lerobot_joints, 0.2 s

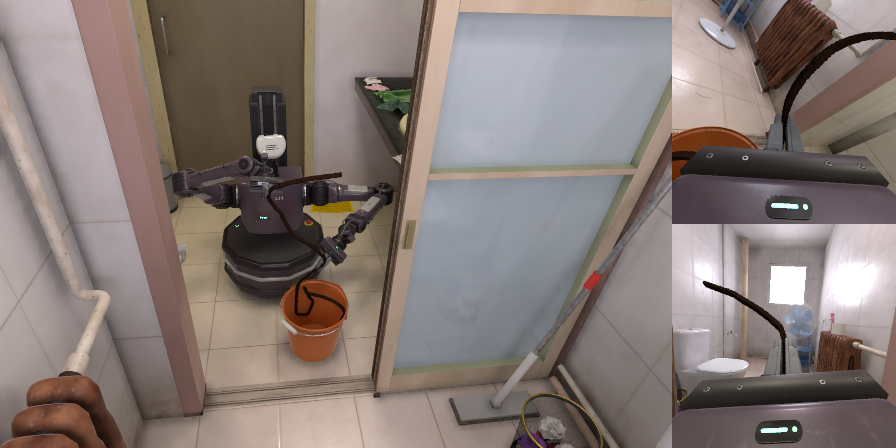R joints 131 24 -83 91 -49 -52 -58, 608 1 858, 95 11 28, 7 -99 15, 4. L joints 104 88 -104 129 -9 -2 -48, 545 177 479, 77 -61 -17, -38 -66 65, 4. Torso joints 30. Camera 1818 22 1556, -82 13 -56, 13 99 4
{"right_j1.pos": 130.9, "right_j2.pos": 23.8, "right_j3.pos": -83.4, "right_j4.pos": 91.1, "right_j5.pos": -48.6, "right_j6.pos": -52.5, "right_j7.pos": -58.4, "right_grip.pos": 3, "left_j1.pos": 104.1, "left_j2.pos": 88.3, "left_j3.pos": -104.5, "left_j4.pos": 129.3, "left_j5.pos": -9.2, "left_j6.pos": -2.5, "left_j7.pos": -48.5, "left_grip.pos": 3, "t1.pos": 30.2}

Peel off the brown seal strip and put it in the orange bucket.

{"right_j1.pos": 130.9, "right_j2.pos": 23.9, "right_j3.pos": -83.5, "right_j4.pos": 91.1, "right_j5.pos": -48.6, "right_j6.pos": -52.4, "right_j7.pos": -58.5, "right_grip.pos": 0, "left_j1.pos": 104.0, "left_j2.pos": 88.2, "left_j3.pos": -104.5, "left_j4.pos": 129.4, "left_j5.pos": -9.1, "left_j6.pos": -2.6, "left_j7.pos": -48.4, "left_grip.pos": 0, "t1.pos": 30.3}
